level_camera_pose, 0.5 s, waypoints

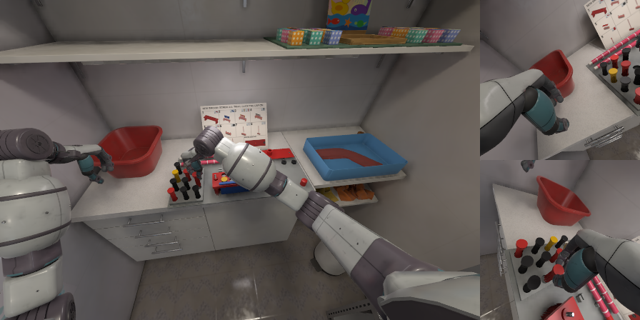R -210 549 518, 0 100 0, -76 1 65, 20, tips 21 35 153, 30 79 155, 6 72 153. L -535 459 430, 0 100 -1, 13 -1 -99, 43, tips 21 -26 153, 30 -89 155, 6 -90 154. Base. Head -8 42. Camera 1551, 0 67 74, 100 0 0
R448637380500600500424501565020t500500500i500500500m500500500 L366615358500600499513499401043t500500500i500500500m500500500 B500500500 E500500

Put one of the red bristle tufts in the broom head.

R456617380500600499432501574005t503524493i499482494m501495498
